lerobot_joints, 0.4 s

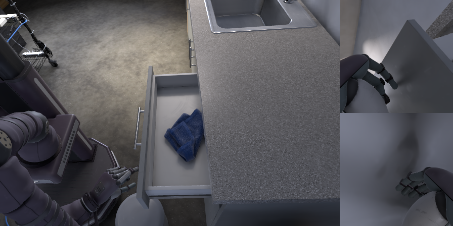R joints 3 -41 22 130 42 33 56, 376 -58 1156, 29 95 -9, 86 -30 -41, 114, tips 15 -24 137, 21 109 141, 4 109 141, -13 110 136, -28 111 118. L joints 9 34 -29 123 97 -96 -16, 201 561 771, -53 63 -56, 36 -43 -83, 44, tips 15 0 139, 13 -84 140, 7 -35 80, -9 -32 70, -22 -32 63. Torso joints 343. Camera 465 735 1489, -61 -6 -79, 0 100 -7
{"right_j1.pos": 3.2, "right_j2.pos": -41.0, "right_j3.pos": 22.0, "right_j4.pos": 130.2, "right_j5.pos": 41.9, "right_j6.pos": 32.7, "right_j7.pos": 56.1, "right_grip.pos": 100, "right_thumb_x.pos": 15.1, "right_thumb_y.pos": -24.4, "right_thumb_z.pos": 137.4, "right_index_x.pos": 21.1, "right_index_y.pos": 109.2, "right_index_z.pos": 140.6, "right_middle_x.pos": 3.9, "right_middle_y.pos": 109.5, "right_middle_z.pos": 140.5, "right_ring_x.pos": -12.6, "right_ring_y.pos": 110.0, "right_ring_z.pos": 135.9, "right_little_x.pos": -28.1, "right_little_y.pos": 111.1, "right_little_z.pos": 118.1, "left_j1.pos": 8.7, "left_j2.pos": 34.3, "left_j3.pos": -29.3, "left_j4.pos": 122.6, "left_j5.pos": 96.5, "left_j6.pos": -95.6, "left_j7.pos": -15.5, "left_grip.pos": 39, "left_thumb_x.pos": 15.5, "left_thumb_y.pos": 0.1, "left_thumb_z.pos": 139.3, "left_index_x.pos": 13.3, "left_index_y.pos": -83.6, "left_index_z.pos": 140.0, "left_middle_x.pos": 6.7, "left_middle_y.pos": -34.9, "left_middle_z.pos": 79.9, "left_ring_x.pos": -8.9, "left_ring_y.pos": -32.2, "left_ring_z.pos": 70.0, "left_little_x.pos": -22.2, "left_little_y.pos": -31.8, "left_little_z.pos": 62.8, "t1.pos": 342.8}

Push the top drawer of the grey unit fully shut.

{"right_j1.pos": 3.2, "right_j2.pos": -41.0, "right_j3.pos": 22.1, "right_j4.pos": 130.1, "right_j5.pos": 41.9, "right_j6.pos": 32.6, "right_j7.pos": 56.2, "right_grip.pos": 100, "right_thumb_x.pos": 15.1, "right_thumb_y.pos": -24.4, "right_thumb_z.pos": 137.4, "right_index_x.pos": 21.1, "right_index_y.pos": 109.2, "right_index_z.pos": 140.6, "right_middle_x.pos": 3.9, "right_middle_y.pos": 109.5, "right_middle_z.pos": 140.5, "right_ring_x.pos": -12.6, "right_ring_y.pos": 110.0, "right_ring_z.pos": 135.9, "right_little_x.pos": -28.1, "right_little_y.pos": 111.1, "right_little_z.pos": 118.2, "left_j1.pos": 14.5, "left_j2.pos": 34.2, "left_j3.pos": -34.8, "left_j4.pos": 120.0, "left_j5.pos": 77.6, "left_j6.pos": -85.7, "left_j7.pos": -15.5, "left_grip.pos": 39, "left_thumb_x.pos": 15.4, "left_thumb_y.pos": 0.2, "left_thumb_z.pos": 139.3, "left_index_x.pos": 16.4, "left_index_y.pos": -84.7, "left_index_z.pos": 141.1, "left_middle_x.pos": 6.7, "left_middle_y.pos": -34.9, "left_middle_z.pos": 80.2, "left_ring_x.pos": -8.9, "left_ring_y.pos": -32.7, "left_ring_z.pos": 70.3, "left_little_x.pos": -22.2, "left_little_y.pos": -31.8, "left_little_z.pos": 62.2, "t1.pos": 342.7}
